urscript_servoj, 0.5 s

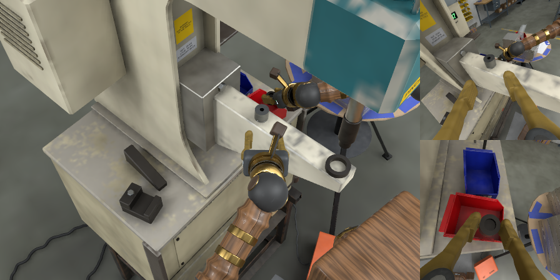R joints 124 32 59 96 -108 -59 77, 626 -183 131, 70 -7 -71, -9 -100 0, 32. L joints 157 52 85 113 115 60 35, 361 106 442, 68 -57 -46, -64 -77 0, 46. Torso joints 408. Camera -105 572 1355, 48 -33 -81, -61 -79 -3
servoj([2.1602, 0.5538, 1.0244, 1.6798, -1.8908, -1.0216, 1.3473]) # right
rq_move(173) # right
servoj([2.7374, 0.9010, 1.4785, 1.9796, 2.0103, 1.0412, 0.6193]) # left
rq_move(137) # left
set_torso([0.408])

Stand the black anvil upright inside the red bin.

servoj([2.0544, 0.4989, 0.9933, 1.5432, -1.9091, -0.9375, 1.3277]) # right
rq_move(197) # right
servoj([2.7353, 0.9008, 1.4777, 1.9781, 2.0100, 1.0403, 0.6175]) # left
